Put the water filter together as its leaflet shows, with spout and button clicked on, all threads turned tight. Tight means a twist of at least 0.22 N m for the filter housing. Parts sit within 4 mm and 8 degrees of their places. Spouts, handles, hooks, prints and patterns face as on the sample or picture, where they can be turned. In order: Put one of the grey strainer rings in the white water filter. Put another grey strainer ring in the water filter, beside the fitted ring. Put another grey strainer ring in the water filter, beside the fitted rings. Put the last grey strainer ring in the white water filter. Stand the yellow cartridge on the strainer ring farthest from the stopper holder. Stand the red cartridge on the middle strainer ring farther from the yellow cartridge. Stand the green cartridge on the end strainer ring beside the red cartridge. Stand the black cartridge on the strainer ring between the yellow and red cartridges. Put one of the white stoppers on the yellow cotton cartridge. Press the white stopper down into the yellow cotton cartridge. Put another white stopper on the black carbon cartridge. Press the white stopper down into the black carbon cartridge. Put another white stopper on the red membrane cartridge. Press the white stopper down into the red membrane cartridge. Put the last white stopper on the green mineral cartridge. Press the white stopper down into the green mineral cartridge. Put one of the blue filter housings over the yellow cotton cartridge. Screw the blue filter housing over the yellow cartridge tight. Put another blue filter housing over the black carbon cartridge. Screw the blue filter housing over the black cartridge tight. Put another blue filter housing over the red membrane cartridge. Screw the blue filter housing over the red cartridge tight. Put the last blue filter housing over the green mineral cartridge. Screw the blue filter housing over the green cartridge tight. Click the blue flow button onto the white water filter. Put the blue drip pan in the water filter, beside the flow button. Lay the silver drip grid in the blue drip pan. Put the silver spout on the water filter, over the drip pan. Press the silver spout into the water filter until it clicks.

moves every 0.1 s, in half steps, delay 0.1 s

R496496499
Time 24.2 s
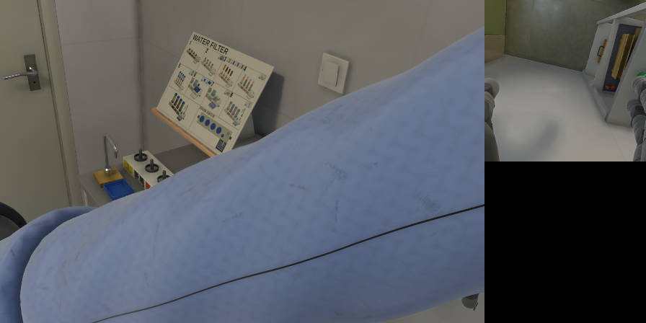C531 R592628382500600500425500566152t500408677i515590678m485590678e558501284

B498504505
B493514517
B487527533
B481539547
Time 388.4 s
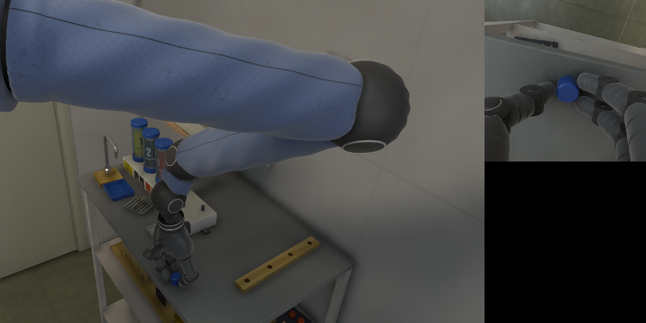C531 R479700436506599509425499566022t500478677i515523678m485523678e545551375

R498498500502500500500t500501500i500501500m500496500
Rt500499500i500501500m500495500
Rt500514495i500490497m500491497
Rt500527487i500479492m500482492
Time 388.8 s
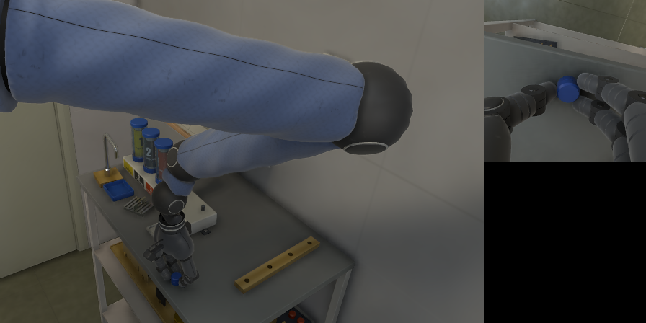C531 R479700436506599510425498566020t500479677i515523678m485520678e545551374

Rt500528487i500479492m500482492
R496494497i500478492m500482492
R496482497m500483493
R498470502500498500500
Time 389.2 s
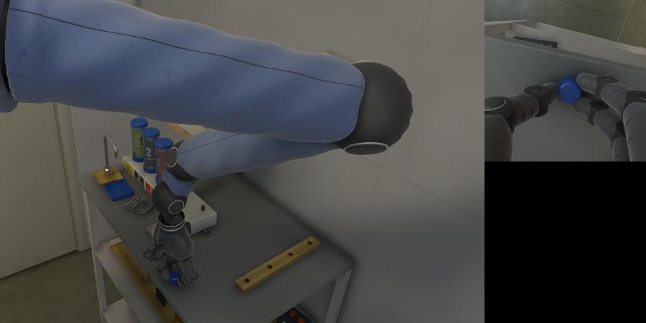C531 R479700436506599510425498566014t500483676i515522678m485518677e545551374

R497468518500490500500
R495472536500482500500
R492472557498476500500e492482539
R490470579498468500500e488478555
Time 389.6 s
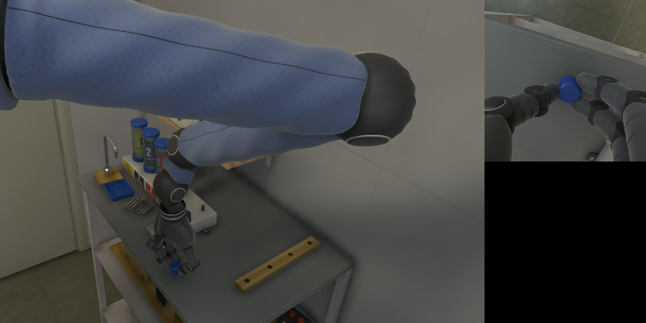C531 R478694441504599510419497559014t500483676i515522678m485518677e546548375

R490466594500464498500t500526487i500476491m500481492e485476560
R490468596500462498500e483476562
R490466596500462500500t500529485i500473489m500479491
R490468598500462500500t500532482i500471487m500476489
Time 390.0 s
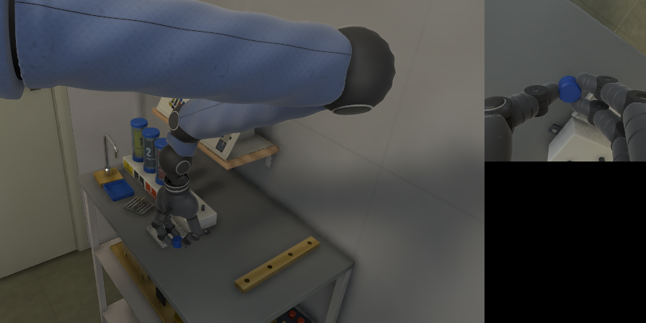C531 R477688461502599511407498536014t500483676i515522678m485518677e542544388

R490470598500464500500t500534481i500469487m500475489
R490472598500462498500e472480565
R492474598502462498500i500469486e470476564
R492478594502464500500
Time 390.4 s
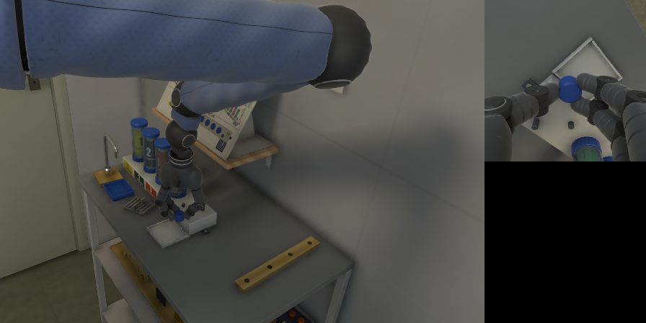C531 R475682482499599511400498509014t500483675i515522678m485517677e537539402

R494484584500466500500t500531483i500471488m500477490
R495490572500470498500i500471487m500476489
R495496550502476498500t500533481i500469486m500475488
R496500528502484500500t500532483i500471487m500477490
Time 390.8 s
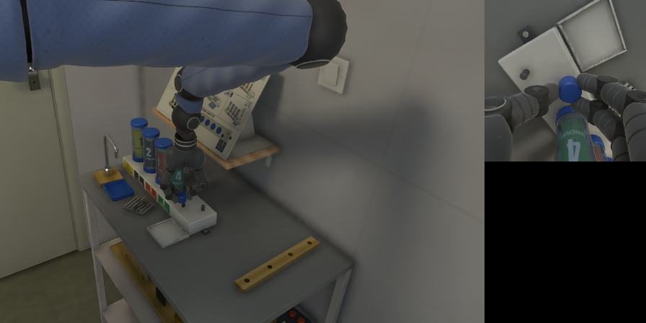C531 R474680499497599510401498485014t500483675i515522678m485517677e530536414

R499498510t500527487i500475490m500481492
R498498502t500523489i500477491m500483493
hold
Rt500524489
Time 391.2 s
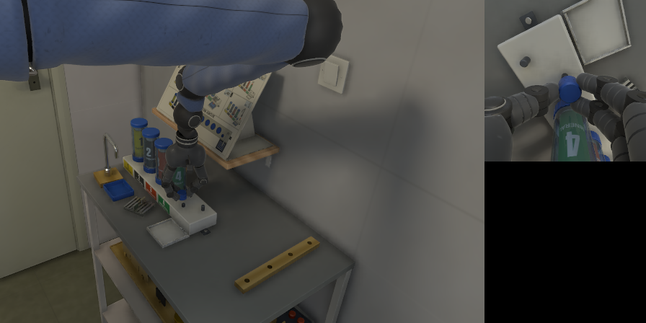C531 R474681501496599510402498480014t500483676i515522678m485518677e529536416

R498498500t500526487i500476490m500482492
R502510502t500527486i500475489m500481492
R505522505i500474489
R504526503m500480492e490514513
R500520500e493510509
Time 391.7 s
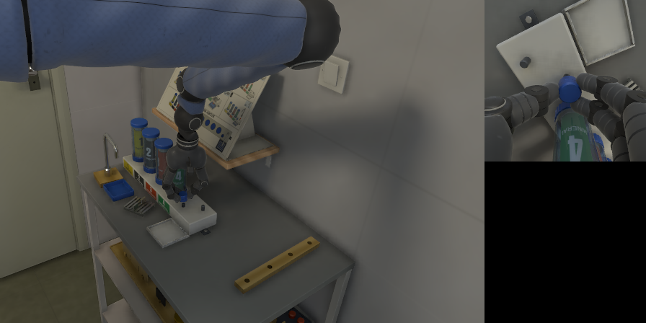C531 R475683502496599510402498480014t500483676i515522678m485517677e528538417

R498516500
R498518498
R498520498
R498520498
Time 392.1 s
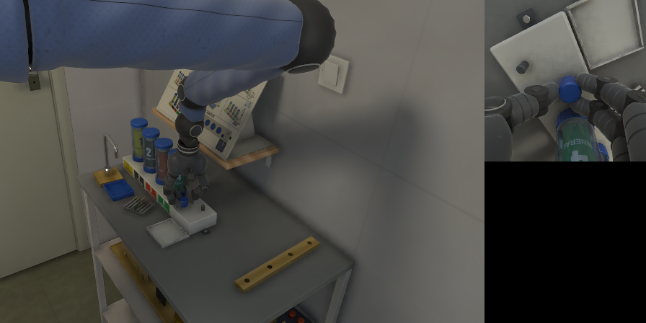C531 R475688502496599510402498481014t500483676i515522678m485517677e527540418

R498520498t500529485i500473488m500479491
R498524498t500533482i500470487m500476489
R498516498t500537478i500469487m500472487
R499506496t500538476i500467486m500471486
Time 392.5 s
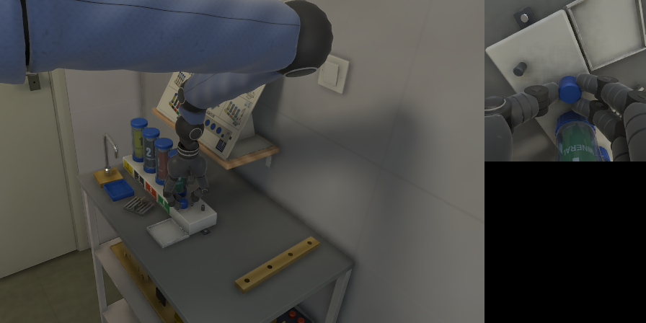C531 R475690502496599511402498481014t500483675i515521677m485517677e526542418

R499496496
R499490496
hold
R497490495t500534481i500470488m500474489
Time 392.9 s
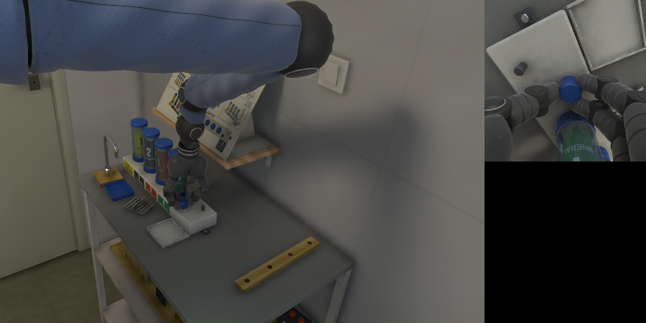C531 R475689502495599510402498480013t500483675i515522677m485517677e527542418

Rt500531483i500473489m500477490
Rt500535480i500470487m500474488
Rt500529485i500475491m500478491
Rt500510496i500491498m500492498
Rt500499500i500501500m500501500
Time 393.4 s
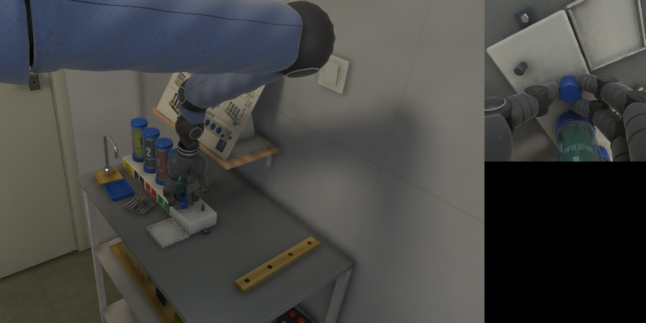C531 R475689502496599510402498481014t500483676i515522677m485517677e527541418

Rt500498500i500502500m500502500
R498490498t500498499i500503499m500503499
R498478498t500497499i500504499m500504499
R497464495t500490500i500509500m500509500
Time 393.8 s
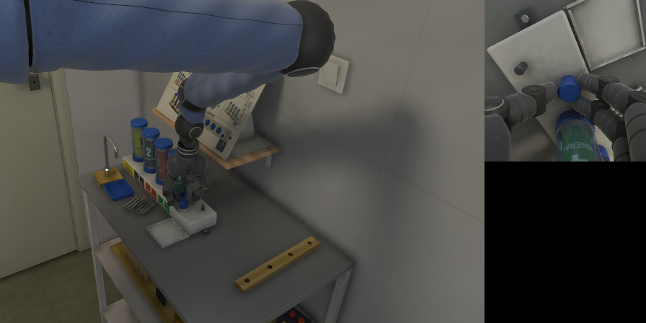C531 R475689502496599511402498481020t500480676i515524678m485521678e527541417

R483456491498496498500t500490501i500506501m500509501e502472502
R465458489i500502501m500506501
R438466485499494496500
R418480480499494492500t500504500i500497500m500496500
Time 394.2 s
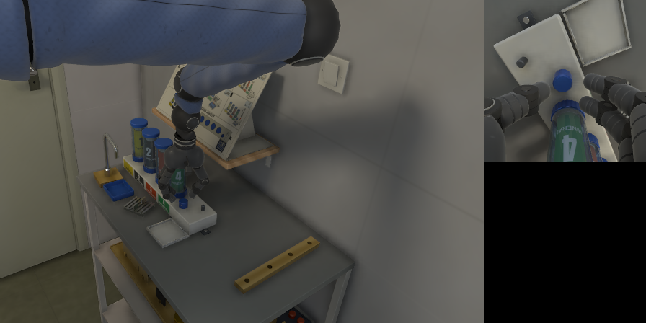C531 R472681501497599510402499479037t500470676i515531678m485529678e528536418

R402496481499492490500t500511500i500489500m500489500e457504556
R391510486498490490500t500504499i500497499m500496499e441514572
R387518498498488488500t500515494i500487496m500487496e427518584
R388522506500486486500t500504500i500495500m500496500e414526588
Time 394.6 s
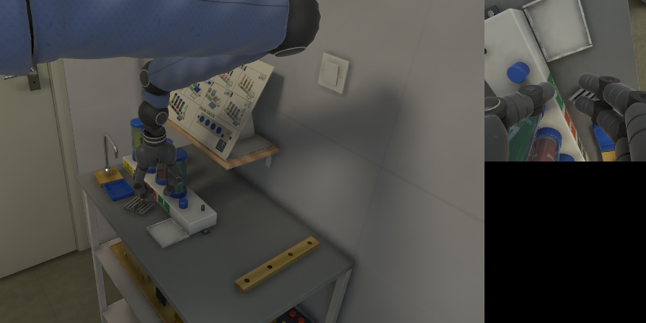C531 R453680497502600510404505473024t500477676i515524678m485522678e519536428

R387526512500486486500t500501502i500498501e404530589
R388526516500484486500t500497503i500500502e396526588
R392530520500484486500t500508497i500493498m500493498e388528585
R391530524502482486500t500522490i500483494m500482493
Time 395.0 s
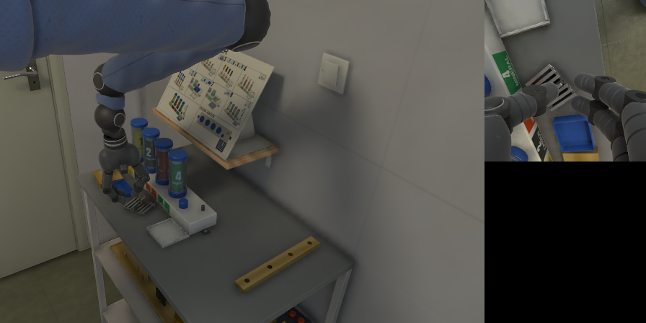C531 R430686500511599510408514463016t500480676i515520678m485518678e500541447

R399528530502482486500t500499501i500500501m500501501
R406524533502482486500t500491504
R427516542504482488500e404516547
R453508546503484492500m500504501e431504532
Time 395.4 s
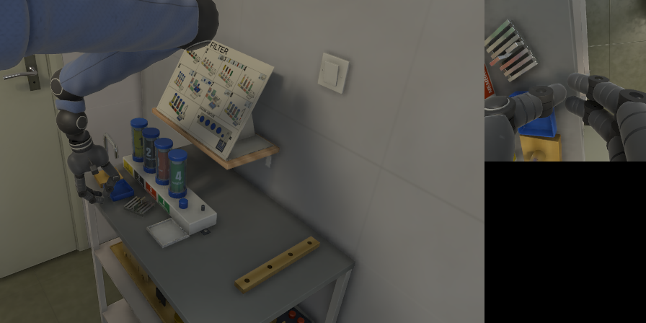C531 R409692506519597513415523452005t500486675i515514677m485514677e475547462

R482498554503486494500
R501492559501486496500
R513486548500490498500
R515486533502494500500
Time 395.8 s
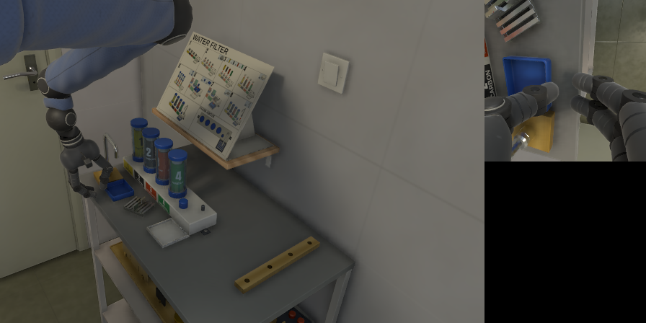C531 R404693518522596516422528443014t500481677i515518678m485518678e465547467

R510490516502496500500
hold
hold
hold
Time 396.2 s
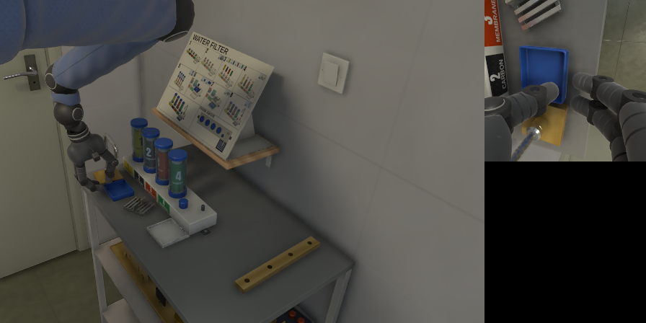C531 R406691522522596517424528441014t500481677i515518678m485518678e465545467

hold
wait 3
R506514501
R512528504
R511536506500502500500
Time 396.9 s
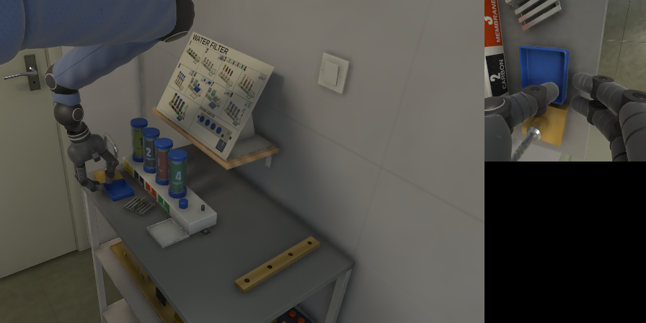C531 R407692522522596517424528441014t500481677i515518678m485518678e466546467

R507534505
R502526500500500502500
R496512497497500504500
R492502497495500505500e502502498
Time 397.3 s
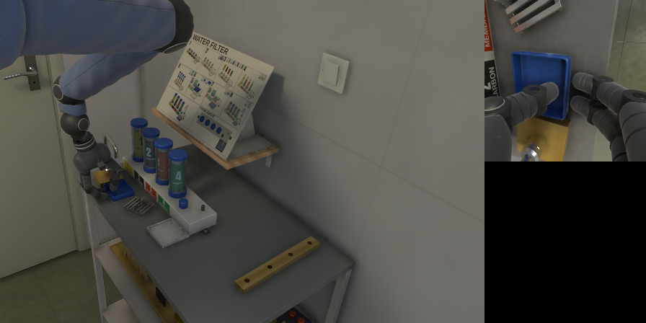C531 R409700523521596517424527441014t500481677i515518678m485518678e465551466

R489500494495500507500i500501500
R489500492495500509500
R489500492493500509500m500502500
R489500492493500509500i500502500
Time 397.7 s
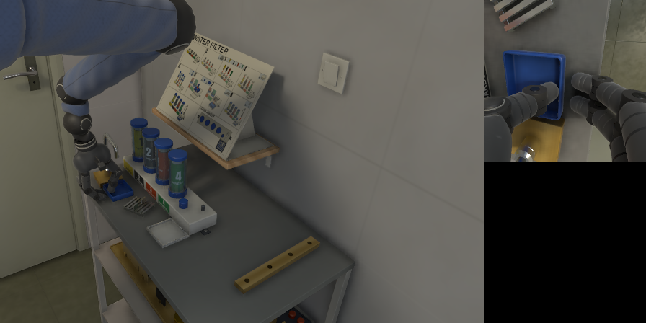C531 R408700522517598513422521440014t500481677i515517678m485517678e467551465

R489498492495500507500
R489498490495500507500i500503501m500502501
R489498492493500509500i500502501
R491498493493500509500i500501501m500500501
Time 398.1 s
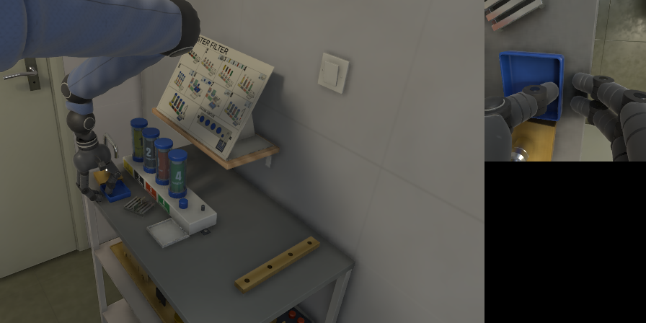C531 R406701521511599509422514440015t500480677i515518678m485518678e469552464

R493500495495500507500t500504500i500497500m500496500
R493500495t500505500i500495500m500494500
R494502497498500502500i500494500m500494500
R496502497t500505500i500495500m500495500
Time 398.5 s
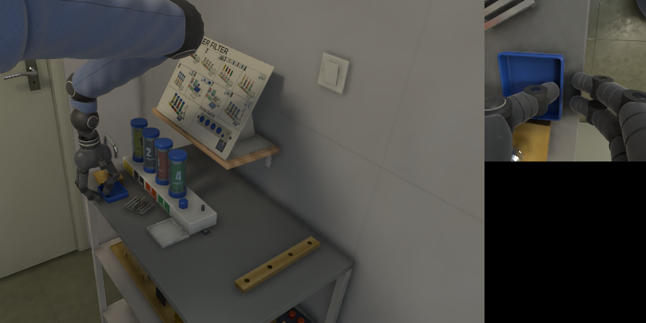C531 R405700520506600505421508439011t500482677i515517678m485516678e471552463

Rt500505500i500494500m500494500
R496502497498500502500t500502500i500494500m500494500
Ri500498500m500498500
R498502498500500502500t500504498i500498498m500497498
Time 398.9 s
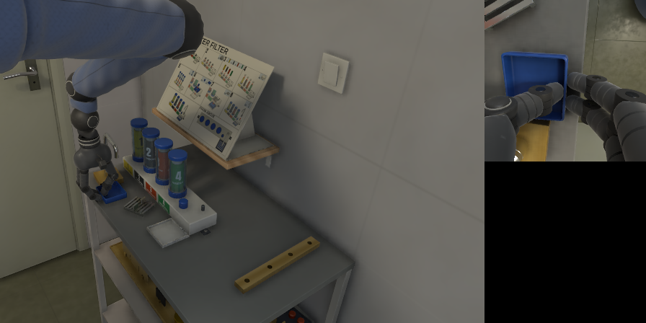C531 R404700520506600504421507439001t500487677i515510679m485510679e471553463

R498504498500500502500t500508497i500496497m500495497
Rt500510496i500494497m500493497
Rm500493497
hold
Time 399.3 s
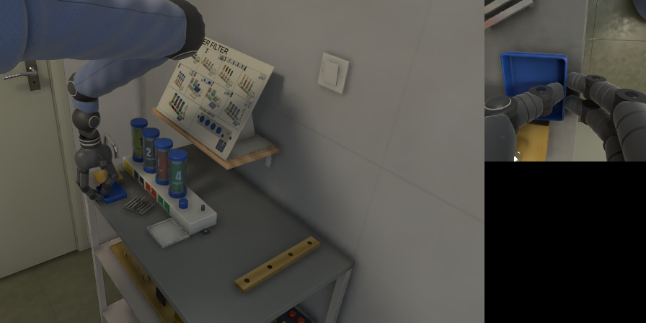C531 R404700520504600504421506439000t500488676i515510678m485510678e472553463

hold
R496492497
R497482493
R497478479501498496500
R500482460503498492500
R510480447505498491500e515482496
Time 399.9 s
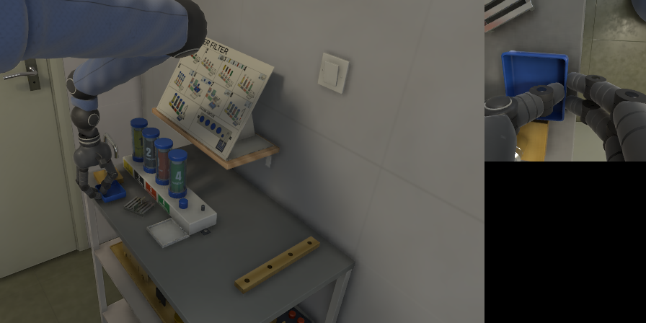C531 R404698518505600504421507439000t500488676i515510678m485510678e473551462

R527472441505498491500e530470490
R545468442503498492500
R559472444
R570476450
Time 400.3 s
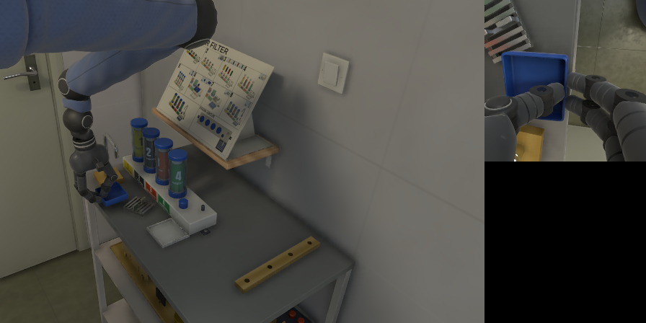C531 R410693507511599508423514438000t500488676i515510678m485510678e479546460

R572484450498500502500
R572490450e572486452
R574494452497500504500e572484448
R575498455e573486444
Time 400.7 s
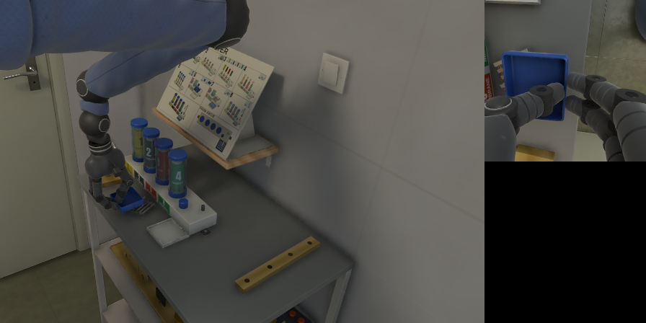C531 R425690496510599507423513438000t500488676i515510678m485510678e495541451

R575500455497502504500e572492440
R576504453497502504500e568496437
R575508455497500506500
R571510456495500505500
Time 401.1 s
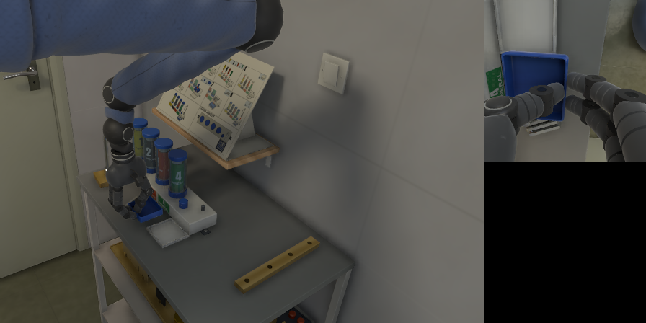C531 R442690487508600506422510438000t500488676i515510678m485510678e510539438

R567508459e559514432
R553506469498500502500e550528435
R535504479e538524449
R516500490
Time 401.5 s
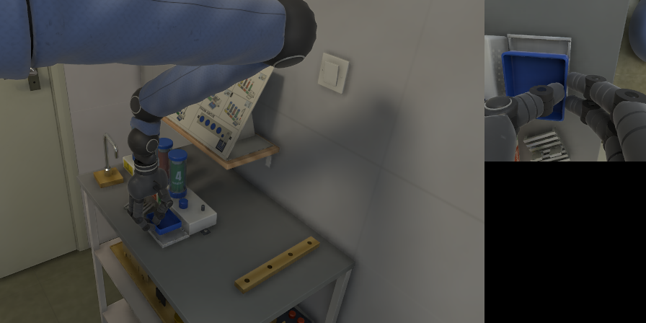C531 R456693478505600504422506438000t500488676i515510678m485510678e522541424

R501498496500500500500
hold
Rm500492497
R498498500
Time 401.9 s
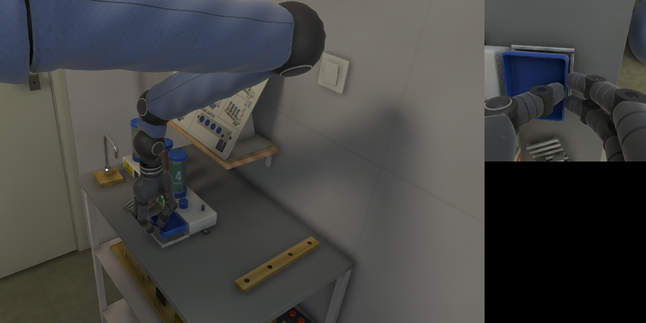C531 R458693477504600503422505438000t500488676i515510678m485510678e524543421

R498506500
R496514499500498500500
R496518499
R498518500
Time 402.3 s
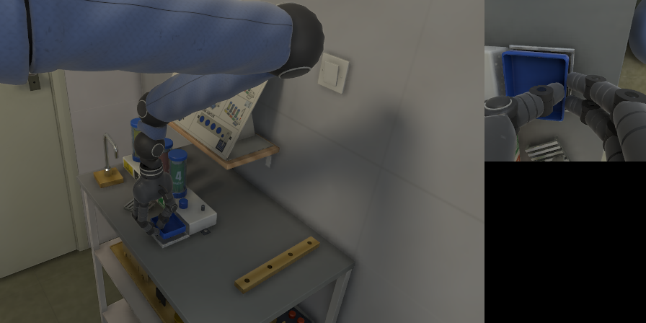C531 R458695477504600503422505438000t500488676i515510678m485509678e524544422

R498516498
R496514497t500506498i500496499m500494498
Rt500502499i500499499m500498499
Rt500499500i500501500m500501500
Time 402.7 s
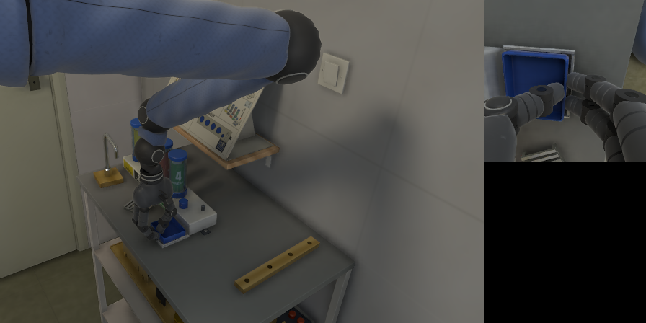C531 R458699477504600503422505437000t500488676i515509677m485509678e523546422

R498504500500502500500t500498499i500503500m500503500
Rt500497500i500504501m500505501
Rt500496500i500506501m500506501
Rt500492500i500511501m500512501
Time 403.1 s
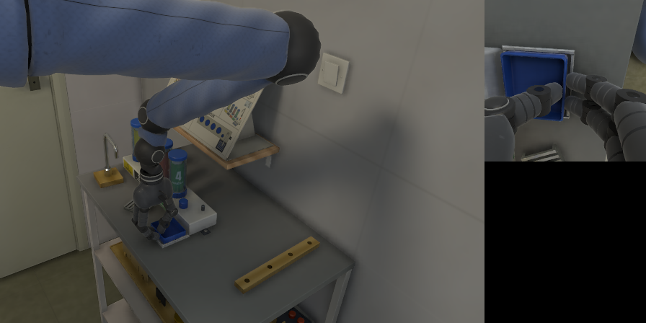C531 R458699477504600503422505438002t500485676i515510677m485509677e523547422

Rt500491501i500513502m500514502
Rt500495500i500508501m500513502
Rt500499501i500502500m500503500
Rt500500501i500499500m500498500
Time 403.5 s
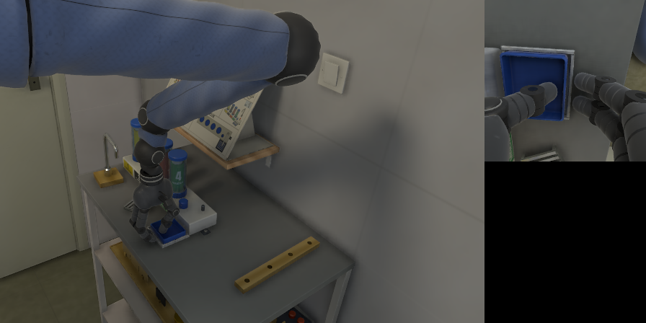C531 R458699477504600503422505438021t500478676i515521678m485522678e523547422

R498488500
R498474500500502500500
R493466503500506500500i500499500
R489470508500514500500t500501500
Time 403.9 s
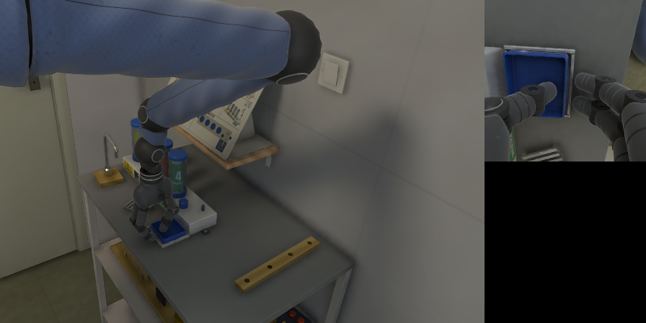C531 R458697477504600503422505438019t500478677i515520678m485520678e523546422

R481476517500522500500t500504499i500497499m500497499e490494515
R475476531500530500500t500515494i500489496m500489496e482496524
R472478540500536502500t500506498i500495499m500495499e478502527
R471482544498538502500t500514494i500489496m500489496
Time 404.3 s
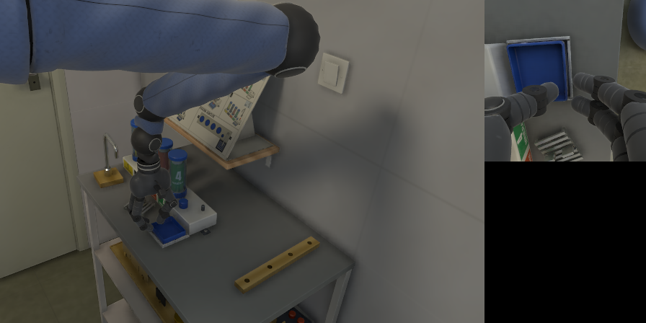C531 R455692481504600503413505451011t500483675i515517677m485517677e522544424

R473486545498540502500t500493503i500504502m500504502
R471490544500540502500
R475494545500540502500i500507503m500507503
R473494545500538502500
